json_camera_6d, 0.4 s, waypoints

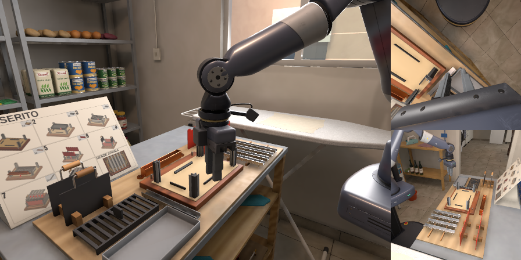R 43 99 559, 1 95 32, 38 29 -88, 26. Base. Camera 427, -1 -95 -31
{"arm": {"position": [0.043, 0.099, 0.559], "rotation": [0.924, -0.132, 0.358, 0.381, 0.291, -0.878], "gripper": 0.026}, "base": [0.000, 0.000, 0.000]}

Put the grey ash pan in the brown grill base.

{"arm": {"position": [-0.024, 0.175, 0.502], "rotation": [0.666, -0.238, 0.707, 0.746, 0.207, -0.633], "gripper": 0.026}, "base": [0.000, 0.000, 0.000]}
